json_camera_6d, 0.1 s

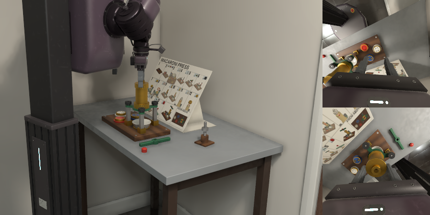R -86 -106 1757, -2 96 29, -3 29 -96, 59. L -215 -171 1902, -2 96 28, -7 -28 96, 47. Base. Camera 630, 2 -96 -29
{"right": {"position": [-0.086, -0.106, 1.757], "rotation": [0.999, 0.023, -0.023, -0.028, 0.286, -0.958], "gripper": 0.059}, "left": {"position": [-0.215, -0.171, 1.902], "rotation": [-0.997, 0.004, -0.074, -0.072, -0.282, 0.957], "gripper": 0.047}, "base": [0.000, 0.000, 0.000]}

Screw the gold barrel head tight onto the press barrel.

{"right": {"position": [-0.085, -0.105, 1.756], "rotation": [0.886, 0.146, -0.440, -0.464, 0.245, -0.851], "gripper": 0.049}, "left": {"position": [-0.214, -0.171, 1.901], "rotation": [-0.997, 0.003, -0.074, -0.072, -0.283, 0.957], "gripper": 0.047}, "base": [0.000, 0.000, 0.000]}
